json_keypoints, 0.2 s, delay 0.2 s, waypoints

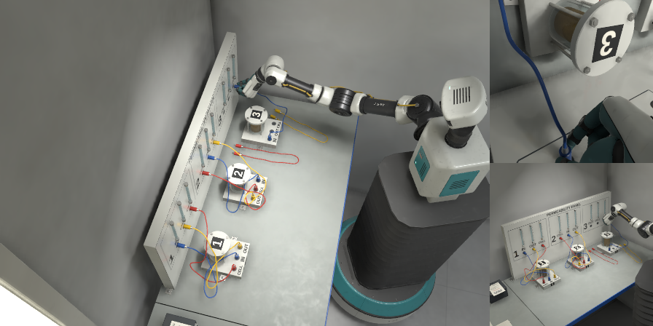R 635 -621 187, 65 -63 -43, 27 71 -64, 2, tips 18 35 124, 17 58 125, 7 45 63, -10 43 56, -22 42 51. Base. Camera 784 758 1762, -6 -53 -85, -99 14 -1
{"arm": {"points": [556.9, -545.1, 238.3, 631.7, -628.6, 194.2, 637.7, -613.1, 180.2], "thumb": [17.8, 34.8, 123.8], "index": [16.9, 57.8, 125.4], "middle": [6.8, 45.4, 62.8], "ring": [-10.0, 43.2, 55.6], "little": [-21.9, 42.0, 50.7]}, "base": [0.0, 0.0, 0.000]}

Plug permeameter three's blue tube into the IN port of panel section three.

{"arm": {"points": [564.2, -547.8, 241.2, 639.5, -631.1, 197.7, 645.1, -616.9, 184.8], "thumb": [19.7, 62.6, 111.6], "index": [21.4, 28.9, 110.8], "middle": [6.7, 44.1, 63.6], "ring": [-10.1, 43.5, 55.5], "little": [-21.5, 42.0, 50.6]}, "base": [-0.2, -0.9, 0.000]}
